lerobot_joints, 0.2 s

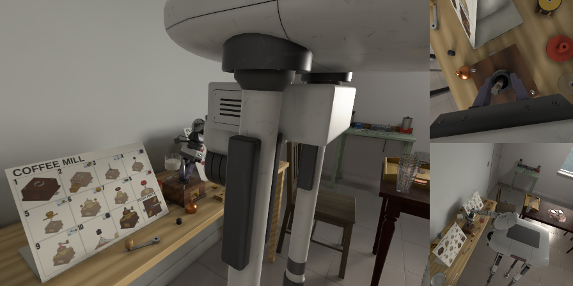R joints 89 96 -97 98 -62 75 -75, 658 -260 107, 9 39 -92, 98 -22 1, 39. Torso joints 642. Base. Camera -17 412 490, 59 -77 -24, -79 -61 3
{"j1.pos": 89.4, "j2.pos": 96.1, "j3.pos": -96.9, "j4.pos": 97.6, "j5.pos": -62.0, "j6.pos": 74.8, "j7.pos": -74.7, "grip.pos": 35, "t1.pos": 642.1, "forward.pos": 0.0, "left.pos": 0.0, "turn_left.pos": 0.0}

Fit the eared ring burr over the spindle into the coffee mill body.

{"j1.pos": 89.5, "j2.pos": 96.3, "j3.pos": -97.1, "j4.pos": 97.8, "j5.pos": -62.0, "j6.pos": 74.4, "j7.pos": -72.9, "grip.pos": 26, "t1.pos": 642.1, "forward.pos": 0.0, "left.pos": 0.0, "turn_left.pos": 0.0}
